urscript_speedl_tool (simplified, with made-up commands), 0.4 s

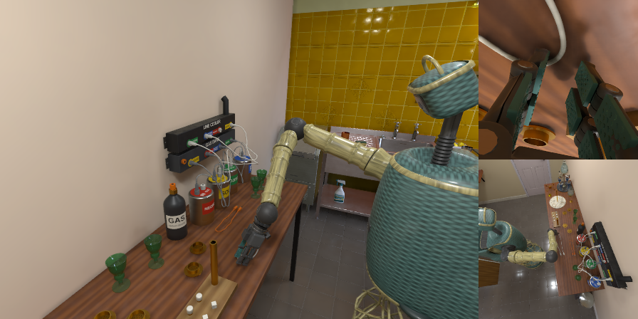R 16 773 869, -43 90 -8, 19 1 -98, 30. Base. Camera 804, 0 35 94, 100 -1 0

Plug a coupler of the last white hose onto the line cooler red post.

speedl(in_tool([0.012, -0.116, -0.108, 0.23, 0.17, 0.49]), a=5)
rq_move(187)
set_base([0.000, 0.000, 0.000])
